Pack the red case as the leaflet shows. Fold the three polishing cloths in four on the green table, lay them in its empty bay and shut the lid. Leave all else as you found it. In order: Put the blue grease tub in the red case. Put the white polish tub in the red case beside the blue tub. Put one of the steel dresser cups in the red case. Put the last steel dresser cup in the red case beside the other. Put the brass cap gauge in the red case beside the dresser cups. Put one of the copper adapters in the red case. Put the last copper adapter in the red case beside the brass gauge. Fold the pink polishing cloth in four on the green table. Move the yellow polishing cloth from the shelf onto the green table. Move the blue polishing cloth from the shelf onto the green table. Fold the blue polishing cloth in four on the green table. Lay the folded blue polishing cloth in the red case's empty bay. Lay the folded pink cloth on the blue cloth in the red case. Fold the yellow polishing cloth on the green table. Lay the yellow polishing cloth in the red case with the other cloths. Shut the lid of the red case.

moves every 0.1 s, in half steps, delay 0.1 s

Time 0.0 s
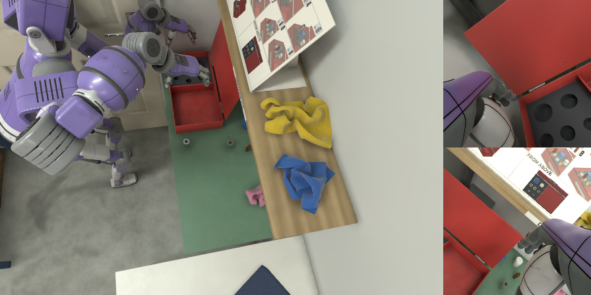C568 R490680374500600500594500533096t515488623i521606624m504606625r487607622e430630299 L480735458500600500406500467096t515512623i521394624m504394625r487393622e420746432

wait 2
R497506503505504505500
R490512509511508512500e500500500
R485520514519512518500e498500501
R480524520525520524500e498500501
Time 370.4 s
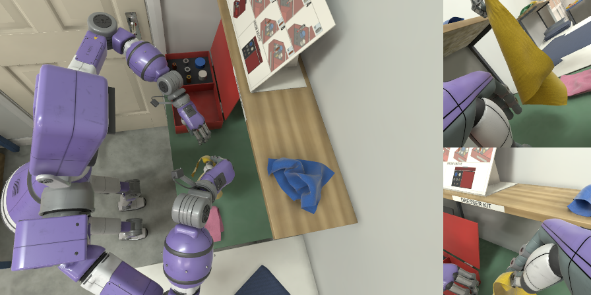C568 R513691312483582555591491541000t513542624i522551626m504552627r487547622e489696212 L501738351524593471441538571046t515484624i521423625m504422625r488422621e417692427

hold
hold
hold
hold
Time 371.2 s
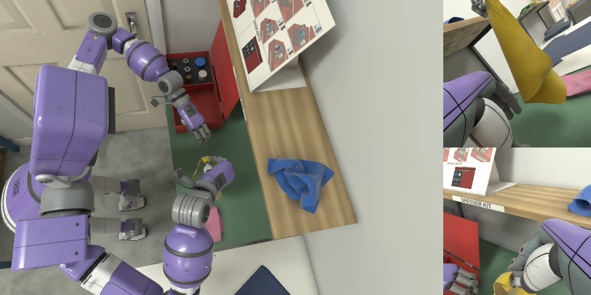C568 R513691312483582555591491541000t513542624i522551626m504552627r487547622e489696212 L501738351524592471441538571046t515484624i521423625m504422625r488422621e417692427

hold
hold
hold
hold
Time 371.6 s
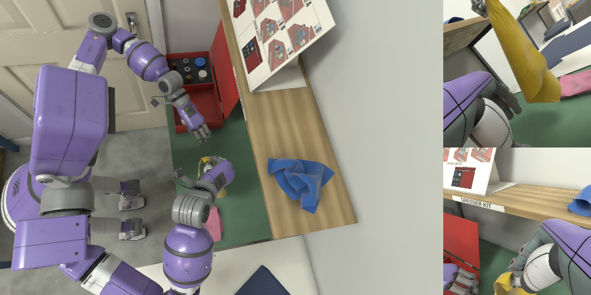C568 R513691312483582555591491541000t513542624i522551626m504552627r487547622e489696212 L501738351524593471441538571046t515484624i521423625m504422625r488422621e417692427

hold
hold
hold
hold
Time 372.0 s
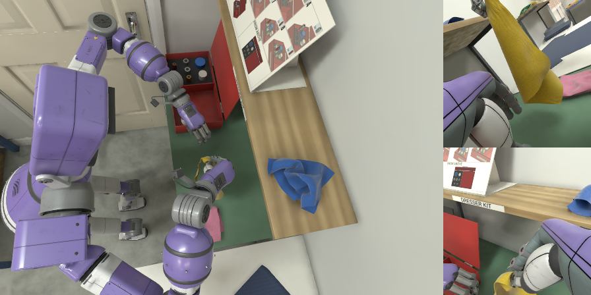C568 R513691312483582555591491541000t513542624i522551626m504552627r487547622e489696212 L501738351524593471441538571046t515484624i521423625m504422625r488422621e417692427

hold
hold
hold
hold
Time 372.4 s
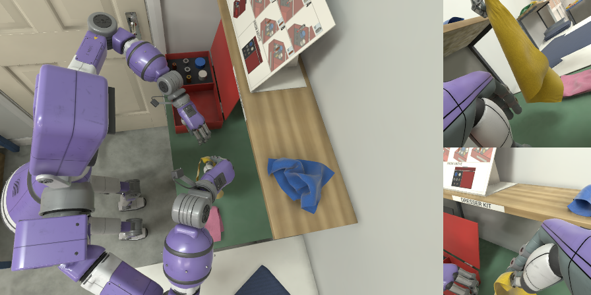C568 R513691312483582555591491541000t513542624i522551626m504552627r487547622e489696212 L501738351524592471441538571046t515484624i521423625m504422625r488422621e417692427

hold
hold
hold
hold
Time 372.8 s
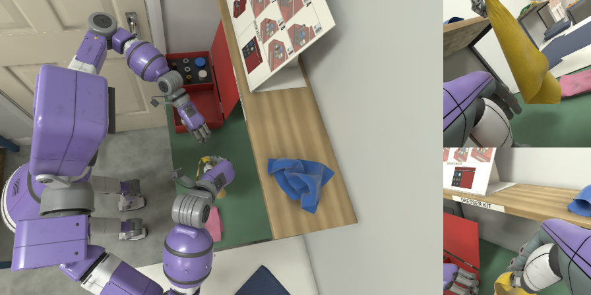C568 R513691312483582555591491541000t513542624i522551626m504552627r487547622e489696212 L501738351524592471441538571046t515484624i521423625m504422625r488422621e417692427

hold
hold
hold
hold
